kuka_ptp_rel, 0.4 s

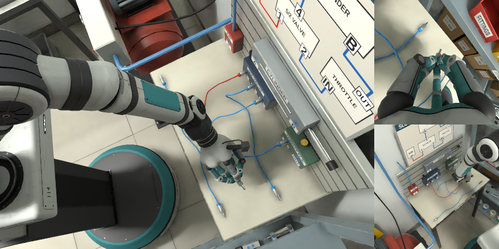R joints -7 50 107 97 -44 75, 624 -104 93, 29 -65 -70, -96 -19 -22, 9, tips 0 -12 147, 12 -4 147, 7 10 147, -7 11 148, -11 -4 147. Torso joints 780. Camera 594 -171 884, -8 31 -95, 96 -23 -16

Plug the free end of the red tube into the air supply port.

PTP_REL {A1 -9.41, A2 -5.35, A3 16.10, A4 -17.01, A5 -2.48, A6 17.17}
GRIP(0.0)
SET_ring({ring_x 1.2, ring_y -1.6, ring_z -1.1})
SET_little({little_x 0.7, little_y 1.0, little_z -1.5})
